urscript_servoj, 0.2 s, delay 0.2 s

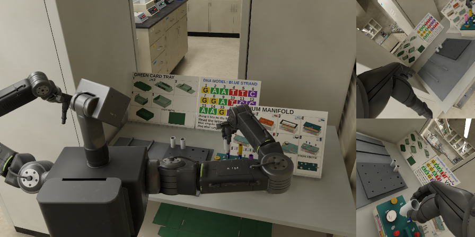R joints 72 97 -62 117 90 -60 10, 438 -413 1025, 1 0 -100, 98 20 1, 19, tips 13 23 105, 20 54 105, 5 53 105, -8 33 50, -17 32 47. L joints 145 68 -107 126 106 -75 35, 399 205 1174, 0 0 -100, -91 42 0, 81, tips 13 10 103, 18 -89 104, 3 -90 105, -11 -90 102, -24 -88 86. Torso joints 682. Base. Camera -674 -291 1780, 86 6 -50, 5 -100 -4
servoj([1.2509, 1.6975, -1.0832, 2.0349, 1.5764, -1.0558, 0.1769]) # right
rq_move(196) # right
set_thumb([0.013, 0.023, 0.105]) # right
set_index([0.020, 0.054, 0.105]) # right
set_middle([0.005, 0.053, 0.105]) # right
set_ring([-0.008, 0.033, 0.050]) # right
set_little([-0.017, 0.032, 0.047]) # right
servoj([2.5336, 1.1900, -1.8645, 2.1962, 1.8492, -1.3168, 0.6071]) # left
rq_move(0) # left
set_thumb([0.013, 0.010, 0.103]) # left
set_index([0.018, -0.089, 0.104]) # left
set_middle([0.003, -0.090, 0.105]) # left
set_ring([-0.011, -0.090, 0.102]) # left
set_little([-0.024, -0.088, 0.086]) # left
set_torso([0.682])
set_base([0.000, 0.000, 0.0000])

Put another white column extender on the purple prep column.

servoj([1.3535, 1.8283, -1.1262, 1.8299, 1.8283, -1.1421, -0.2234]) # right
rq_move(244) # right
set_thumb([0.014, 0.030, 0.103]) # right
set_index([0.020, 0.049, 0.104]) # right
set_middle([0.005, 0.050, 0.104]) # right
set_ring([-0.008, 0.034, 0.050]) # right
set_little([-0.016, 0.031, 0.047]) # right
servoj([2.5327, 1.1890, -1.8651, 2.1950, 1.8479, -1.3162, 0.6065]) # left
set_base([0.000, 0.000, 0.0001])
